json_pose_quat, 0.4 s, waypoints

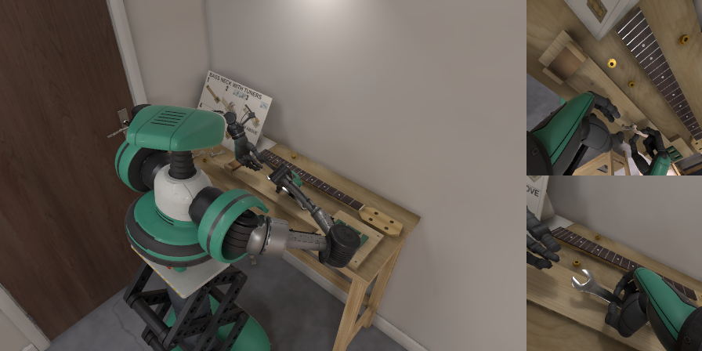R 458 -32 910, 0 28 -96, 100 -2 -1, 5, tips 18 32 107, 18 59 107, 7 44 65, -10 42 59, -22 41 53. L 460 97 968, -3 -94 -34, -1 -34 94, 25, tips 15 -27 124, 24 -67 125, 6 -67 126, -10 -40 66, -22 -39 59. Base. Camera -368 -685 1890, 56 51 -65, 68 -74 0
{"right": {"position": [0.458, -0.032, 0.910], "rotation": [0.103, -0.706, -0.693, -0.100], "gripper": 0.005, "thumb": [0.018, 0.032, 0.107], "index": [0.018, 0.059, 0.107], "middle": [0.007, 0.044, 0.065], "ring": [-0.010, 0.042, 0.059], "little": [-0.022, 0.041, 0.053]}, "left": {"position": [0.460, 0.097, 0.968], "rotation": [0.575, 0.818, -0.011, -0.011], "gripper": 0.025, "thumb": [0.015, -0.027, 0.124], "index": [0.024, -0.067, 0.125], "middle": [0.006, -0.067, 0.126], "ring": [-0.010, -0.040, 0.066], "little": [-0.022, -0.039, 0.059]}, "base": [0.000, 0.000, 0.000]}

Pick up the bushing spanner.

{"right": {"position": [0.458, -0.033, 0.915], "rotation": [0.115, -0.704, -0.692, -0.113], "gripper": 0.000, "thumb": [0.018, 0.038, 0.104], "index": [0.019, 0.054, 0.106], "middle": [0.007, 0.044, 0.063], "ring": [-0.011, 0.043, 0.057], "little": [-0.021, 0.040, 0.052]}, "left": {"position": [0.461, 0.097, 0.968], "rotation": [0.575, 0.818, -0.013, -0.012], "gripper": 0.024, "index": [0.023, -0.067, 0.125], "ring": [-0.010, -0.040, 0.065], "little": [-0.021, -0.039, 0.059]}}
